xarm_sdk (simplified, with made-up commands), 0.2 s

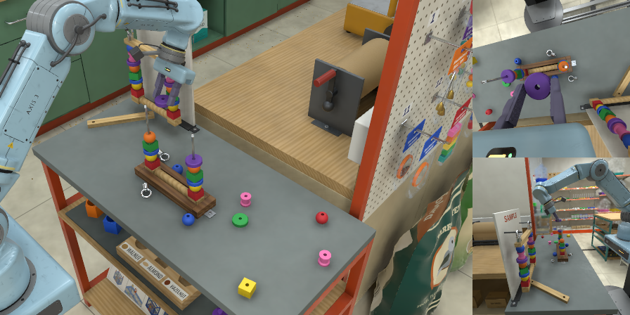R 583 79 271, -49 -1 -87, -1 100 0, 41. Camera -66 -765 963, 57 51 -65, 68 -73 2
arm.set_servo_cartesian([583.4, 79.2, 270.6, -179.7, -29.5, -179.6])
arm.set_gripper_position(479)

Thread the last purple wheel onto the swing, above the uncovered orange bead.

arm.set_servo_cartesian([581.2, 100.9, 268.6, -179.8, -29.6, -179.6])
arm.set_gripper_position(372)
